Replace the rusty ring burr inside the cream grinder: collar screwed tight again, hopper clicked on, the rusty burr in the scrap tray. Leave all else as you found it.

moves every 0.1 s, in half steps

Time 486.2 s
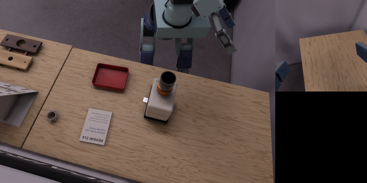C565 R580618349568562461470475408138e549554460

hold
hold
Re486502503
Re475504506
Re476504504
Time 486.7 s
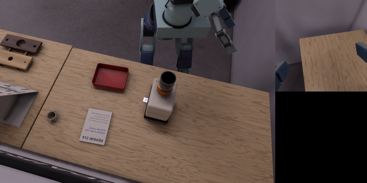C565 R580618349568562461471475408138e546555461

R493500493501498506500
R485500487505494513500
R476500478510490521500
R469500471511486527500e506484436
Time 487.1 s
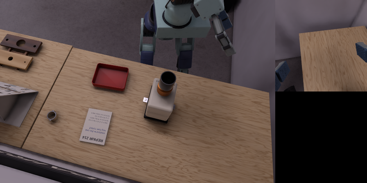C565 R577618347564569466477476406138e546553455

R463500468511486531500
R462498472511486531500
R462498474511486531500
R462500476509488533500
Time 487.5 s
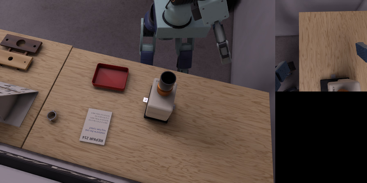C565 R568618340549585480492481402138e549551441

R462500480507488535500
R463498484507488533500
R463498484507488535500
R463500486507490535500
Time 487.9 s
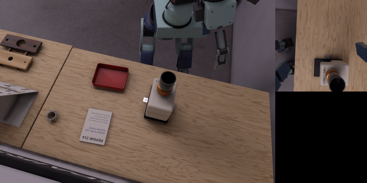C565 R560618336527596488506486401138e551550432

R463498490505490535500
R461498490503490534500
R460498494501490534500
R462498498501490536500
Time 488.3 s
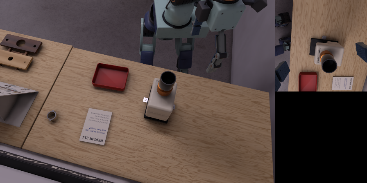C565 R552617335502600492516492402138e553550428

R462498500501490536500
R462498500499492536500
R459498504497492536500
R461496508495492536500
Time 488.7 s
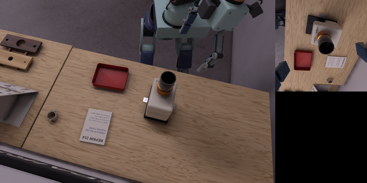C565 R543617335476597491524497403138e553550430

R463496511495492536500
R463496512493490535500
R460498516493490535500
R462496518491492535500
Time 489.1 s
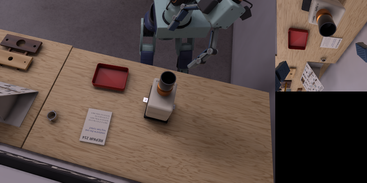C565 R534616338453586483532499405138e552550436

R468496517491492531500
R472498515492494525500
R479498514492496519500
R485498511495496514500
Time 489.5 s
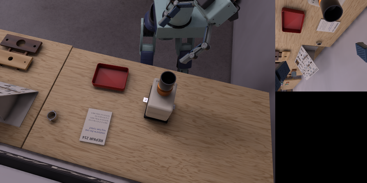C565 R528616341437574475536500407138e550551443

R493500505
hold
hold
hold
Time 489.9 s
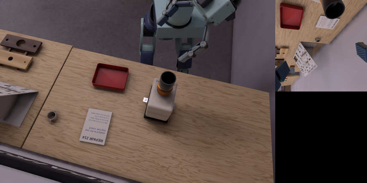C565 R527615342436572474537500407138e549551444

Re488500495
hold
Re484502494
hold
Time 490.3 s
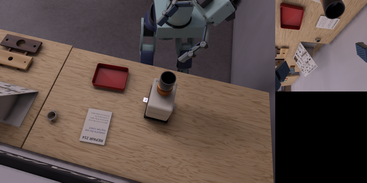C565 R527615342436572474537500407138e547551443

hold
hold
hold
B498498500
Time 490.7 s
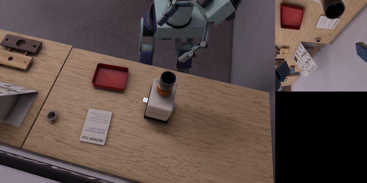C565 R527615342436572474537500407138e546551443

B490492500
B479484500
B469477500
B465473500
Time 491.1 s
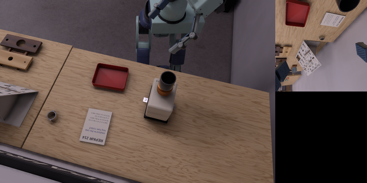C565 R519615352436572474537500407138e540551451

B464471500
B468475500
B476481499
B486490499
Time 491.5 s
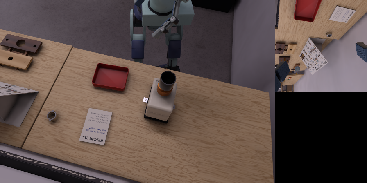C565 R508615364436572474537500407138e528551464

hold
hold
hold
hold
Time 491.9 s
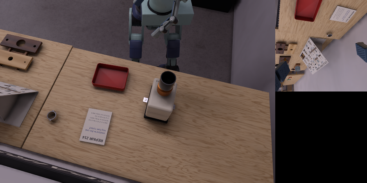C565 R509615364436572474537500407138e528551465

hold
R506504478509488495460
R515510453519476490460
R523516432528460485460
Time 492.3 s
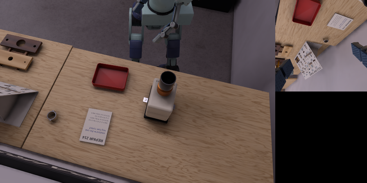C565 R511617357443578474549506413119e529551462

R530518422530448481460
R535518425526440478468
R541520434518434478500
R547520452508430481500
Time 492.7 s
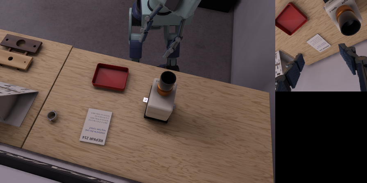C565 R519621342470590469583509445080e534550452

R549520469500430484500
R551520489491436487500
R548520503485442493500
R539514512484456496500
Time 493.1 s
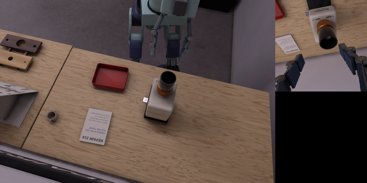C565 R529626340494589454599501488080e530550457

R529510515486470499500
R517506510
R506500505498496500500
hold
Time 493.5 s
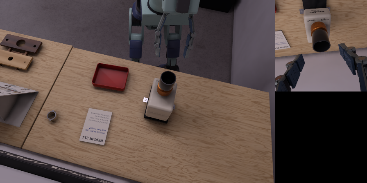C565 R532626341498586450600500497080e526551463

R500500500
R500504498500500500492
R499520490
R500538480
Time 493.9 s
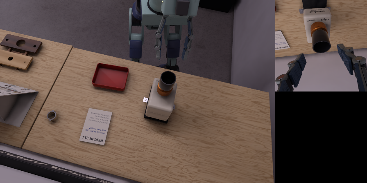C565 R532629340499586450600500497072e527551462

R499558472
R499568466
R500572462
R498570462
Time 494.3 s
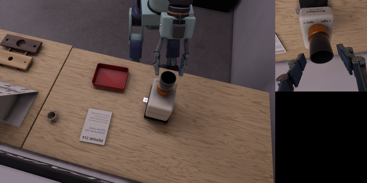C565 R532644332499587450600500497072e533550451

R497558468
R497548474
R500532482
R499518490
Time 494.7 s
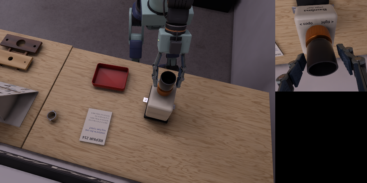C565 R532653327499587450600500497072e539551440

R500508496
hold
hold
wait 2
R500500500500500500472
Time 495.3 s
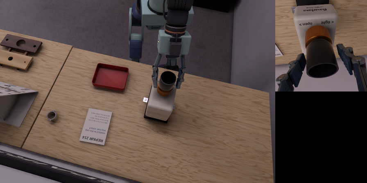C565 R532654327499586450600500497072e539552439

hold
hold
hold
hold
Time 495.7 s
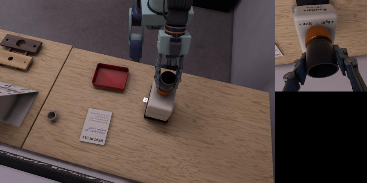C565 R532654327499586450600500497053e539552439

hold
R500496500
R500480500
R500462500
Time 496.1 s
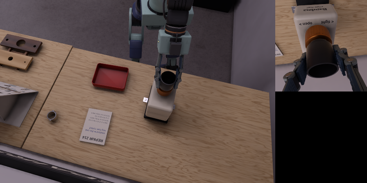C565 R532652327498586450600500497053e539551440

R500452500
R502454496
R515466487
R532486477500496500500
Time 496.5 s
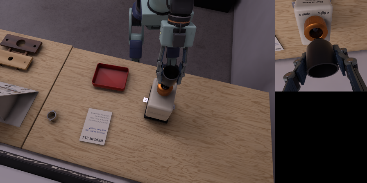C565 R533643326499586450600500497053e538551443

R554516461500494500500
R569538450500492500500
R573552447500490500500
R571558449498488500500
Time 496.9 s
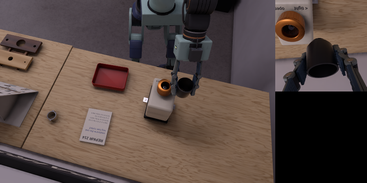C565 R546650316501587451600500503053e545554432

R567564450498486500500e542528436
R565568454498486500500
R563570454498488500500
R561572456498488500500
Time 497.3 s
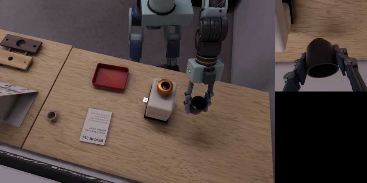C565 R561664306506587451599500513053e554561417

R556578457500488500500
R552580463500488500500
R541580470498490498500
R533576475498492498500
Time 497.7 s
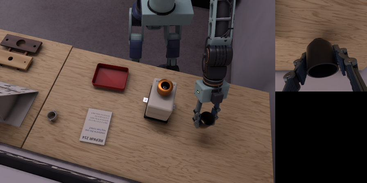C565 R572682297510587452598500521053e558570403

R520566484498494500500
R509546493498496500500
R502524500
hold
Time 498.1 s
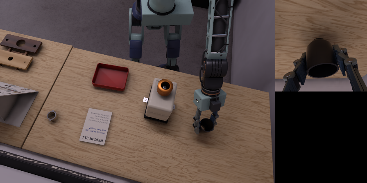C565 R575692295512586451597500524053e558575397

hold
hold
R498516500
R500530500
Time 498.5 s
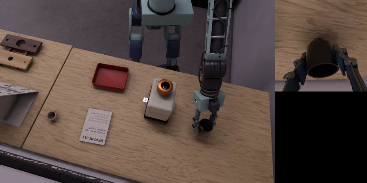C565 R575695295512586451597500524053e557576396

R500532500
R500522500
R500516502
R500510500
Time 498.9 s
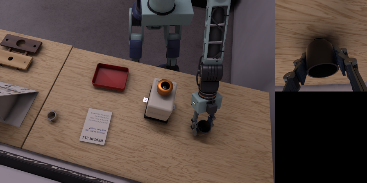C565 R575699295512586451597500524053e557578393

R500504500
hold
hold
R500500500
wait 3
R500500500500500500527
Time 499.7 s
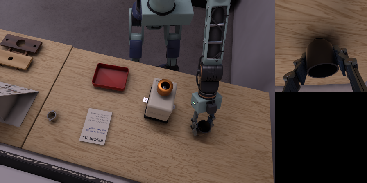C565 R575699295512586451597500524053e557578393

hold
hold
hold
hold
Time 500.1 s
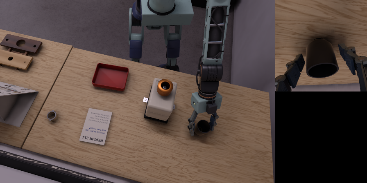C565 R575699295512586451597500524080e557578393

hold
R500492502
R497472512
R494446524502504498500
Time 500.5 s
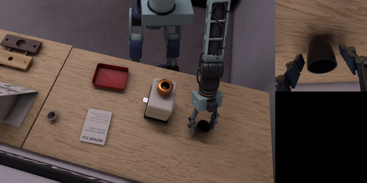C565 R574695297512586451597500523080e557577395

R491424533505512494500
R487420535507528487500
R481430534514552477500
R477442528519570470500
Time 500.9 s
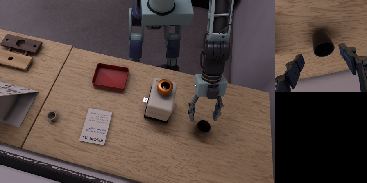C565 R571679304510589455599486495080e558567407

R476454524521578468500
R472458521519580468500
R470462521519580470500
R470466519519580474500
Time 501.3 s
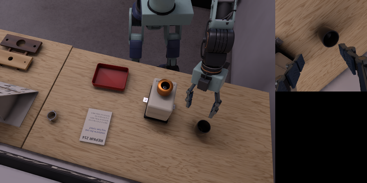C565 R565670309507593463573470439080e563565413

R472468517517582473500
R472470519516582475500
R468470519516582477500
R468472517514582477500
